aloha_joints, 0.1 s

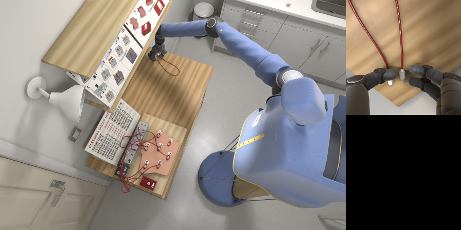R joints 78 39 -116 43 -49 17 55, 954 -605 851, 15 5 -99, 64 75 13, 26, tips 0 -25 158, 15 23 160, -15 23 160. Torso joints 917. Base. Camera 389 439 2438, 14 -35 -93, -93 -37 0
[1.358, 0.684, -2.029, 0.758, -0.854, 0.300, 0.956, 0.17, 0.000, -0.025, 0.158, 0.015, 0.023, 0.160, -0.015, 0.023, 0.160, 0.917, 0.000, 0.000, 0.000]

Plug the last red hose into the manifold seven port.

[1.346, 0.672, -2.015, 0.730, -0.862, 0.307, 0.984, 0.17, 0.000, -0.025, 0.158, 0.015, 0.023, 0.160, -0.015, 0.023, 0.160, 0.917, 0.000, 0.000, 0.000]
